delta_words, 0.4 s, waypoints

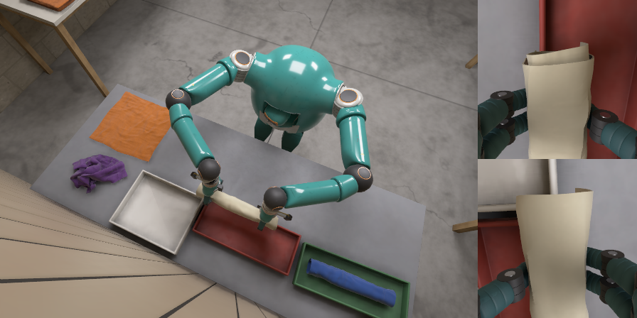R -84 980 288, -2 100 -6, 41 7 91, 34, tips 0 -26 145, 12 26 147, -12 26 146. L 122 983 195, -3 100 -6, -43 -7 -90, 34, tips 0 26 145, 12 -26 147, -12 -26 146. Base. Camera 1116, 2 91 42, 100 -2 0

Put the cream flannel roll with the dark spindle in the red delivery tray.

R away 1 tipaway 0 close 15t500517495i500487497m500487497 L right 0 tipaway 0 close 15t500485495i500513497m500512497 B506513499
